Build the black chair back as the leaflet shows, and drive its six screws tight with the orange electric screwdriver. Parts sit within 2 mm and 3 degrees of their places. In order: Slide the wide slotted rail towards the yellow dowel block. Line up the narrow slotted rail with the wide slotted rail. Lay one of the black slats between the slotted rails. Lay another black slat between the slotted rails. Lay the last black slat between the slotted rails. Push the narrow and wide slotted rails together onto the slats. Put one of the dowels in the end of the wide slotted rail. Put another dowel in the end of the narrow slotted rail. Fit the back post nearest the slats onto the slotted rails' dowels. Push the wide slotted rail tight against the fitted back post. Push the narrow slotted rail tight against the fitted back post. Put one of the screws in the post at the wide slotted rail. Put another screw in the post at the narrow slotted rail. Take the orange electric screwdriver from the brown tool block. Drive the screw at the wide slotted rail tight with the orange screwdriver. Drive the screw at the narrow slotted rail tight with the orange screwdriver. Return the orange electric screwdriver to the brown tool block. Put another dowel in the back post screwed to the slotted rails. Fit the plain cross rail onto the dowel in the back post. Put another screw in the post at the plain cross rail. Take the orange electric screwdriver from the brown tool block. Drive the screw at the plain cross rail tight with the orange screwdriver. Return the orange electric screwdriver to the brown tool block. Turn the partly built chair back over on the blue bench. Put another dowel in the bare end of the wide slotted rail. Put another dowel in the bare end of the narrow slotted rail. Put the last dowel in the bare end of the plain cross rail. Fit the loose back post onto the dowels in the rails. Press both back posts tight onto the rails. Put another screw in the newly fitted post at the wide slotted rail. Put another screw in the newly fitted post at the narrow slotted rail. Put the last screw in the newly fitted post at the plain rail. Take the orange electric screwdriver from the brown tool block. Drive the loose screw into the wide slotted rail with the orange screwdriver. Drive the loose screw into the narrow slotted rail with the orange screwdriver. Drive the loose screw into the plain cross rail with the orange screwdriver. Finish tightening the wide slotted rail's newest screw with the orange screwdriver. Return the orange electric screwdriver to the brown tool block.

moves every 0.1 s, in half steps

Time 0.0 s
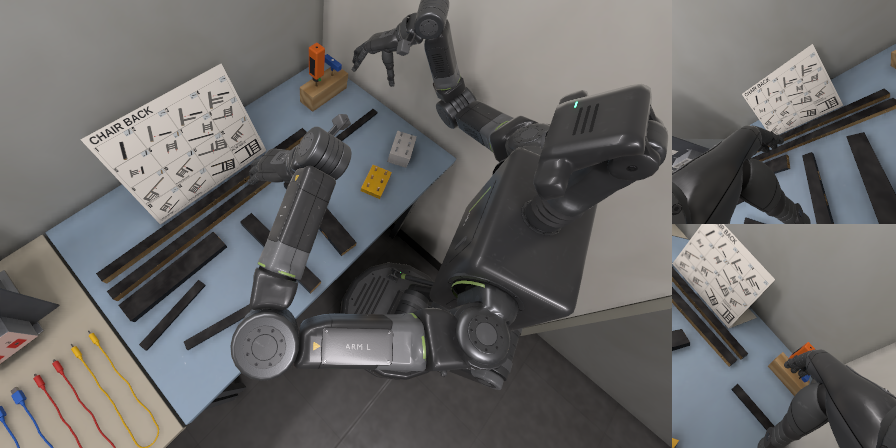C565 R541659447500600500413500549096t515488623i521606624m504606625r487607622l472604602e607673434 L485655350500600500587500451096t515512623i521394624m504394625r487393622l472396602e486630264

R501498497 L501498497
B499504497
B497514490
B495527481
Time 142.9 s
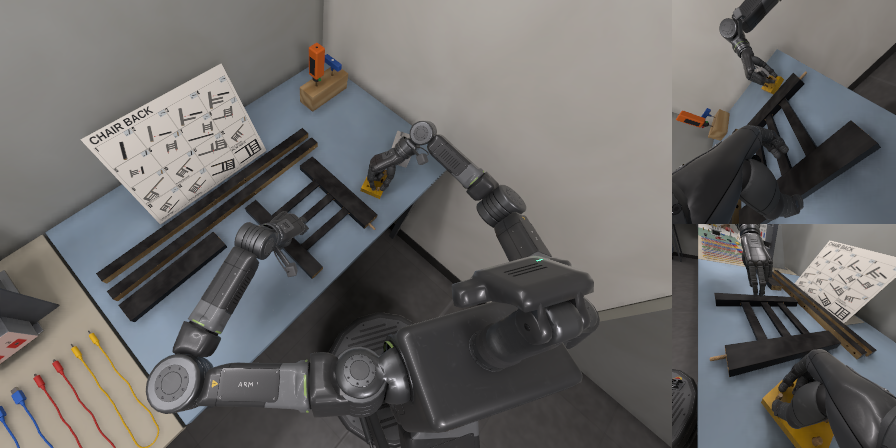C565 R554723393500594466400500499003t515534625i516560625m507543575r490540566l479539560e631687357 L485717342488599512430500429061t515491625i524415625m506415625r490460566l478461560e444670249

Ri501495500
Rt500504500i500495500
Rt500503499i500497499m500500499r500500499
Rt501507497i501494497m500500498r500500498l500500498
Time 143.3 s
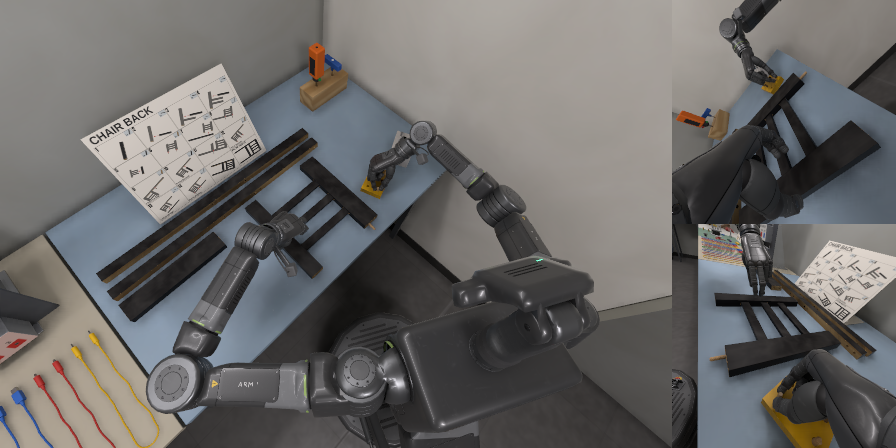C565 R554723393500594466400500499000t515537625i516557626m507543575r490540566l479539560e631687357 L485717342488598512430500429061t515491625i524415625m506415625r490460566l478461560e444670249

Ri501493497m500500497r500500497
Rt500505498i500496499m500500497r500500497l501500497
Rt500504499i500497499m500500497r500500497
Rm500500497r500500497l501500498
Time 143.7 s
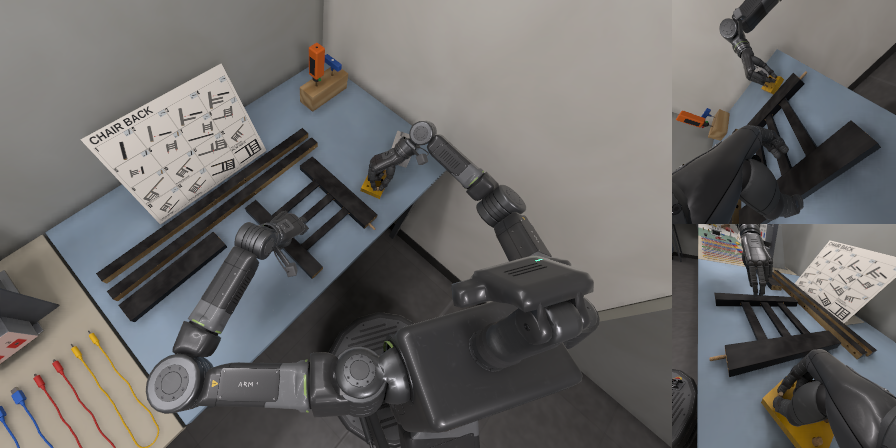C565 R554723393500594466400500499000t515538624i516557626m507543571r490540563l479539557e631687357 L485717342488599512430500429061t515491625i524415625m506415625r490460566l478461560e444670249

Rm500500497r500501498l500501498
hold
hold
hold
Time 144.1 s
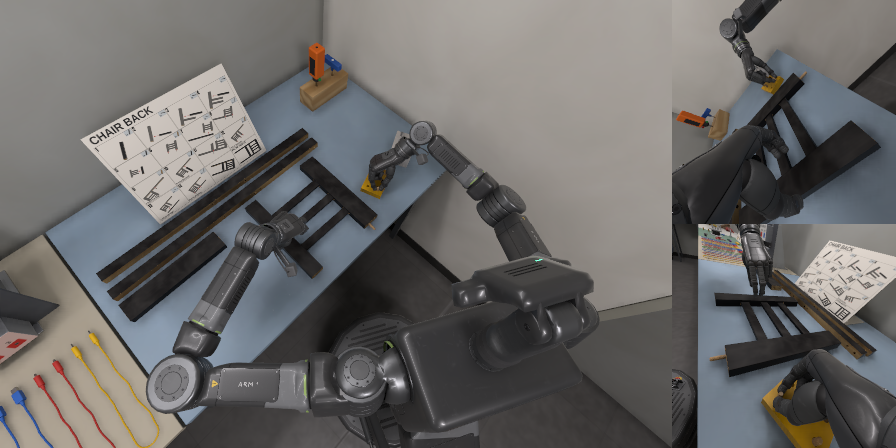C565 R554723393500594466400500499000t515538624i516557625m507544568r490541561l479540555e631687357 L485717342488599512430500429061t515491625i524415625m506415625r490460566l478461560e444670249

hold
hold
hold
R501478497 L500496496
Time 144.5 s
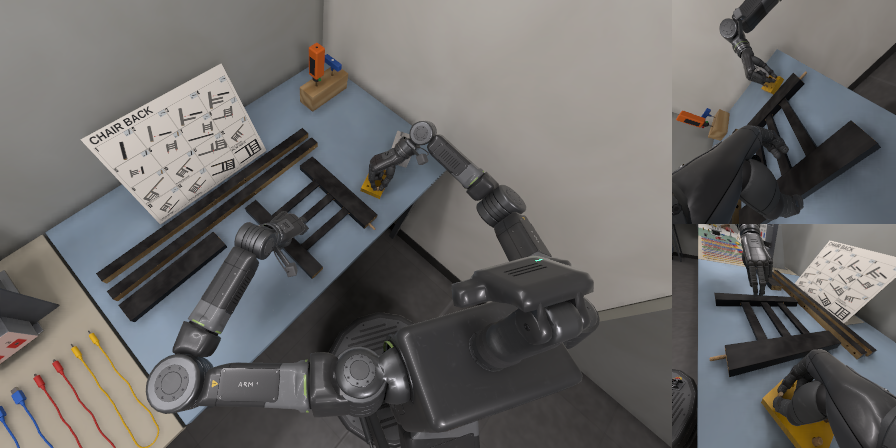C565 R554723393500594466400500499000t515538624i516557625m507544568r490541561l479540555e631687357 L485717342488599512430500429061t515491625i524415625m506415625r490460566l478461560e444670249

R501458497 L499496492
R498436490504498500500 L502496493500502500500
R494430479510496503500e516474509
R486452458518492508500e531492503
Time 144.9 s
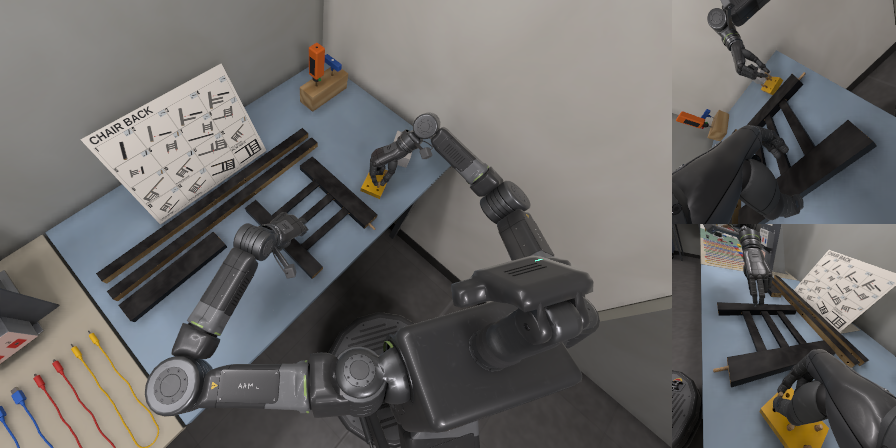C565 R553712391500595469400499498000t515538624i516557625m507544568r490541561l479540555e633682358 L484717341488599512429500429061t515491625i524415625m506415625r490460566l478461560e444670248

R479486442527488513500
R475502430531486513500
R473506427532486515500
R474506429532486515500
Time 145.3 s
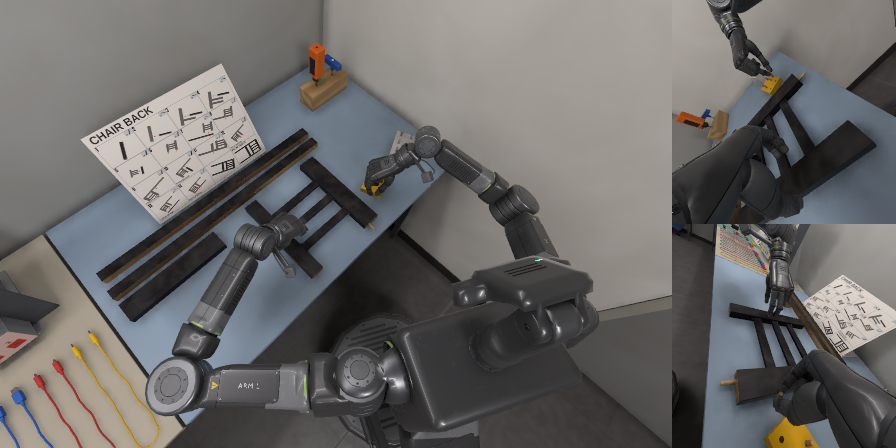C565 R547711378493599490401492488000t515538624i516557625m507544568r490541561l479540555e640687356 L484717341488599512429500429061t515491625i524415625m506415625r490460566l478461560e444670248

R476508428532486515500
R476506428532486515500
R475506430530488516500
R474508429532486515500
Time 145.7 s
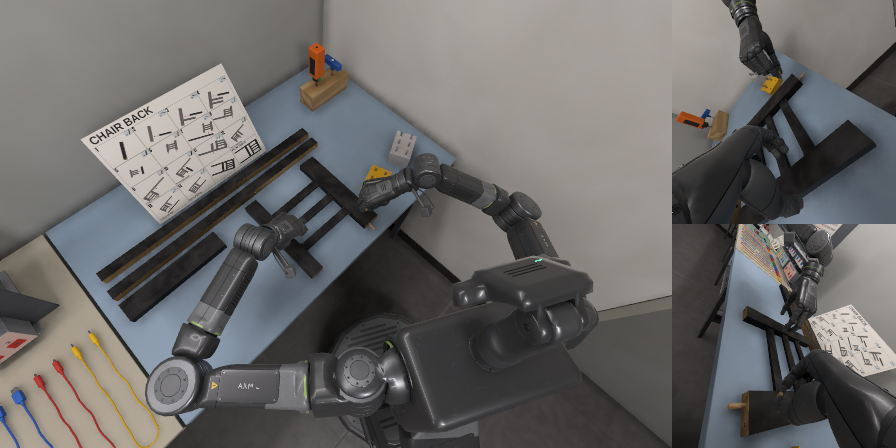C565 R541713367484598510404487477000t515538624i516557625m507544568r490541561l479540555e644692354 L484717341488599512429500429061t515491625i524415625m506415625r490460566l478461560e444670248

R474508429531486513500
R475510430531486513500e495516493
R475508430532486515500
R474510429532486515500 L502498499
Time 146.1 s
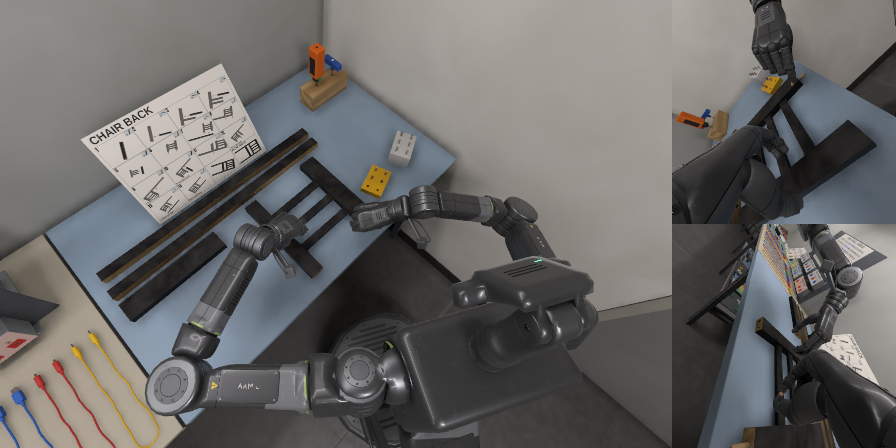C565 R534715351471590532409484462000t515538624i516557625m507544568r490541561l479540555e643696353 L484717341488599512429500429061t515491625i524415625m506415625r490460566l478461560e444670248

R475510430532486515500
R475510430532486515500
R475508432532486515500
R475510432531486513500
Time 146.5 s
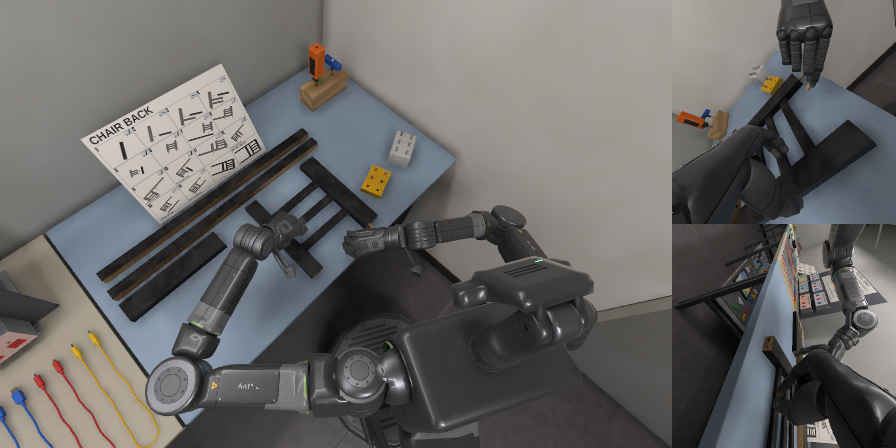C565 R527717337458577548415485450000t515538624i516557625m507544568r490541561l479540555e639703349 L484717341488599512429500429061t515491625i524415625m506415625r490460566l478461560e444670248

R475510430532486515500
R475510430534486515500
R473510433534486515500
R473510433532488515500
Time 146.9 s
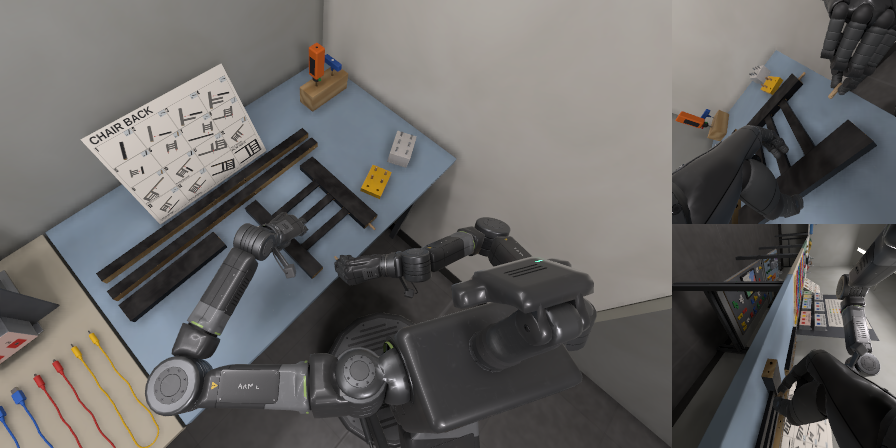C565 R521719324446559560422491438000t515538624i516557625m507544568r490541561l479540555e632712344 L484717341488599512429500429061t515491625i524415625m506415625r490460566l478461560e444670248

R476512434532488515500
R477512436531486513500
R476514445529488512500
R478524466521492509500
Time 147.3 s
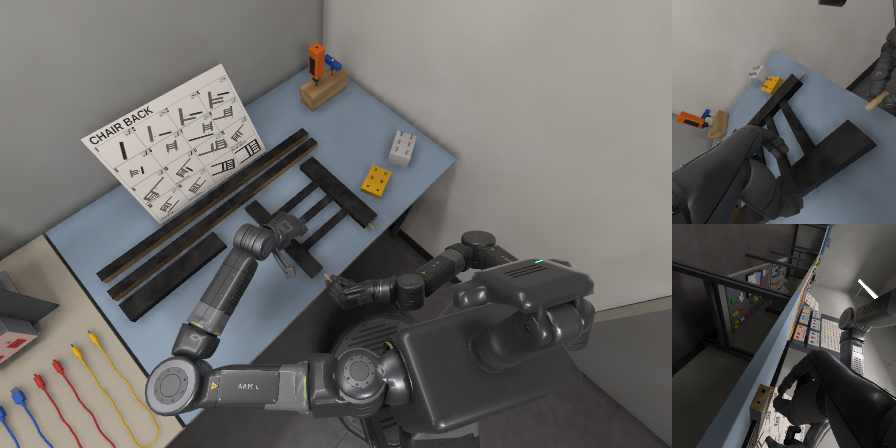C565 R514721311435539566428498430000t515538624i516557625m507544568r490541561l479540555e626720337 L484717341488599512429500429061t515491625i524415625m506415625r490460566l478461560e444670248

R481534486511494506500
R486534503
R491530510e501504497
R496516506500500500500
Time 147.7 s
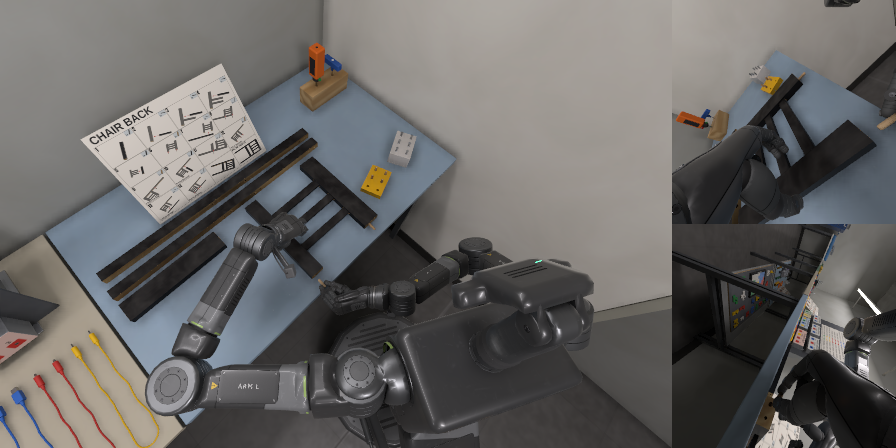C565 R511728310433534566430500429000t515538624i516557625m507544568r490541561l479540555e626723334 L484717341488599512429500430061t515491625i524415625m506415625r490460566l478461560e444670248

hold
hold
R502498499
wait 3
R503498501
hold
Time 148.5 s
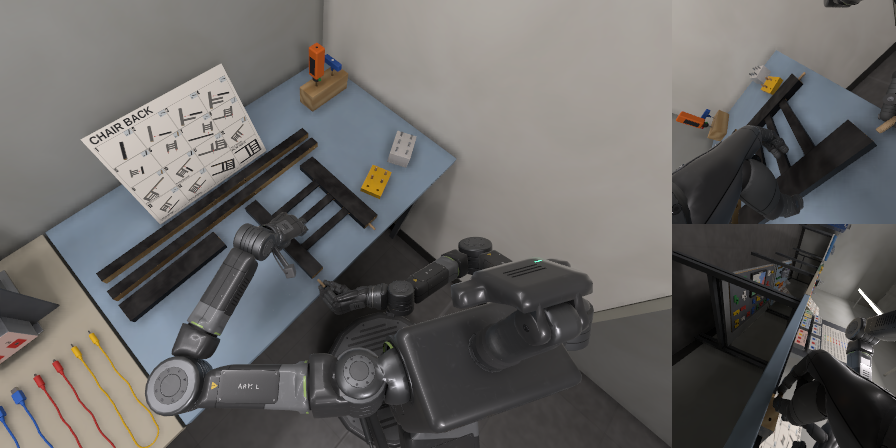C565 R510729311433534566430500429000t515538624i516557625m507544568r490541561l479540555e626723334 L484717341488599512429500429061t515491625i524415625m506415625r490460566l478461560e444670248

hold
hold
R499500503 L502516499
R494500507 L502534499
R493498509 L502542499
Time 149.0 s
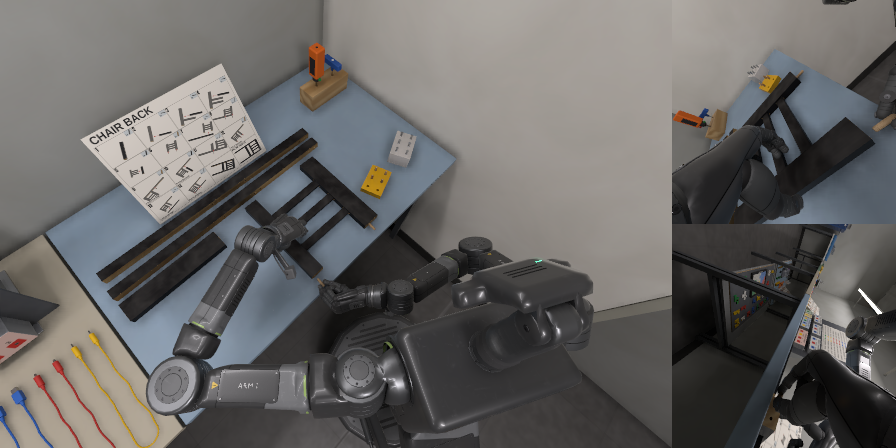C565 R510729311433534566430500429000t515538624i516557625m507544568r490541561l479540555e625723334 L484720341488599512429500429061t515491625i524415625m506415625r490460566l478461560e444671248

R495498509 L500538500
R498498505 L502532499
L504522499
hold
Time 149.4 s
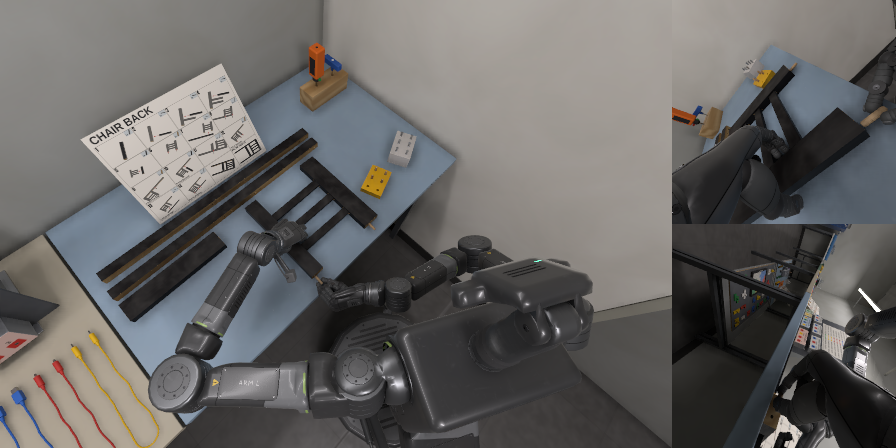C565 R509729313433534566430500429000t515538624i516557625m507544568r490541561l479540555e625722335 L484727341488599512429500429061t515491625i524415625m506415625r490460566l478461560e444672248

L502502499
L502498499
Lt500495500i500505500m500505500
hold
Li500505500m500505500
